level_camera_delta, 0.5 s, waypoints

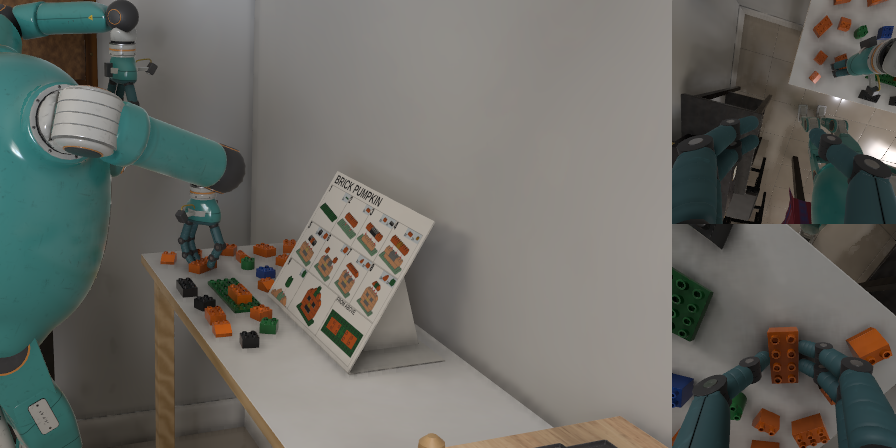R -277 657 2075, 0 100 0, -86 0 51, 28, tips 0 -23 146, 12 22 147, -12 22 148. L -471 361 2171, 0 100 1, 57 1 -82, 55, tips 0 37 146, 12 -36 147, -12 -36 147. Base. Camera 681, 1 26 97, 100 -4 0

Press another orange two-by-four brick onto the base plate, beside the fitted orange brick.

R503490493500495500484t500509496i500492497m500492497 L500500500500500500501t500500500i500500500m500500500
